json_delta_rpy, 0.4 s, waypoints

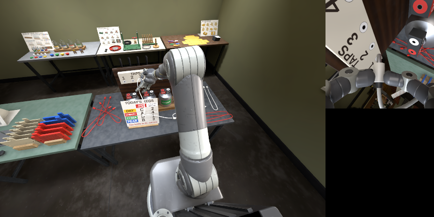R 787 169 1126, 57 60 -56, -80 23 -56, 10, tips 0 -19 158, 30 95 177, 0 15 159, -30 96 176. Base. Camera 15 142 1667, 62 -12 -77, -19 -98 0

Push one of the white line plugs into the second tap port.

{"arm": {"position": {"x": 2.3, "y": 31.5, "z": 10.5}, "rotation": {"roll": -14.0, "pitch": -15.3, "yaw": 13.8}, "grip": 0.00, "thumb": {"thumb_x": 0.0, "thumb_y": 15.5, "thumb_z": -8.9}, "index": {"index_x": 0.0, "index_y": -0.3, "index_z": 0.2}, "middle": {"middle_x": 0.0, "middle_y": -23.0, "middle_z": -14.1}, "ring": {"ring_x": 0.0, "ring_y": -0.8, "ring_z": 0.4}}}
